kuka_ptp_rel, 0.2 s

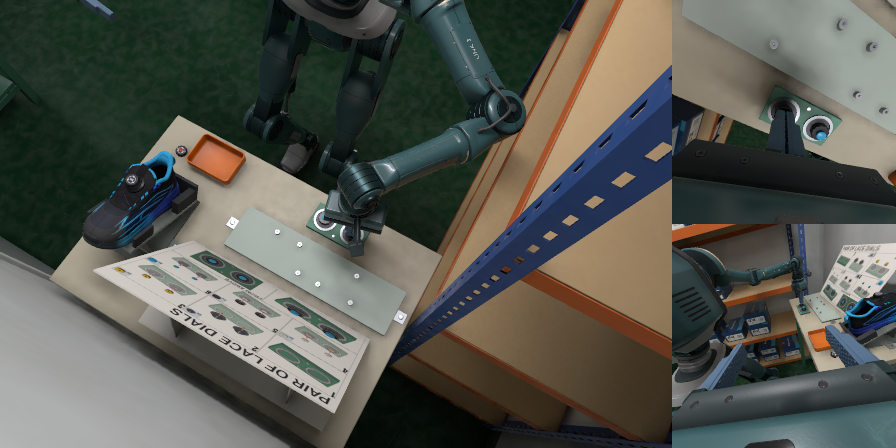R joints 1 48 25 121 -50 88 -50, 324 -237 247, 6 97 -22, 100 -6 2, 110. L joints 52 59 -50 99 -108 97 47, 462 346 47, 3 0 -100, 26 -97 1, 1. Torso joints 387. Base. Camera 778 473 1015, -30 -16 -94, -50 87 1

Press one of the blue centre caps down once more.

R: PTP_REL {A1 -0.10, A2 -0.05, A3 0.12, A4 0.04, A5 0.02, A6 0.05, A7 -0.03}
L: PTP_REL {A1 0.30, A2 0.07, A3 0.14, A4 0.25, A5 0.22, A6 0.43, A7 0.17}
L: GRIP(5.0)
